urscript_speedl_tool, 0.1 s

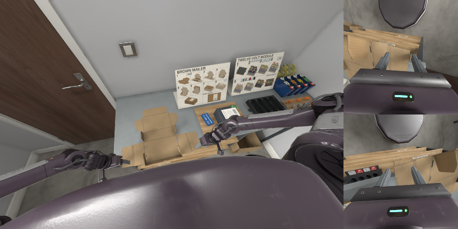R 194 742 219, -33 94 -8, -92 -34 -20, 58. L -292 742 110, 33 94 7, -92 34 -20, 61. Base. Head -12 58. Camera 778, 0 85 53, 100 0 0

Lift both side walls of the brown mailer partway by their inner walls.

speedl(in_tool([-0.010, 0.007, 0.008, -0.09, 0.02, -0.09]), a=5) # right
rq_move(120) # right
speedl(in_tool([0.009, 0.016, 0.000, 0.00, 0.00, 0.00]), a=5) # left
rq_move(114) # left
set_base([0.000, 0.000, 0.00])
set_head([0.00, 0.00])
